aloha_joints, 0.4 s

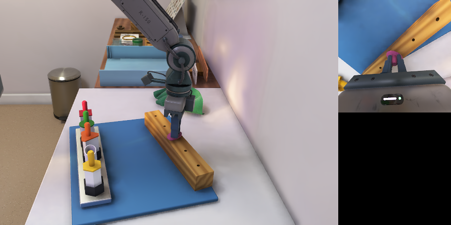R joints 5 57 -6 81 7 43 15, 652 -85 82, -1 1 -100, 47 88 0, 13. Torso joints 570. Base. Camera 427 -801 552, 24 84 -48, 97 -26 3
[0.083, 0.987, -0.098, 1.419, 0.128, 0.752, 0.259, 0.12, 0.570, 0.000, 0.000, 0.000]

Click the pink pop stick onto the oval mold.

[0.101, 0.895, -0.070, 1.428, 0.079, 0.834, 0.140, 0.00, 0.570, 0.000, 0.000, 0.000]
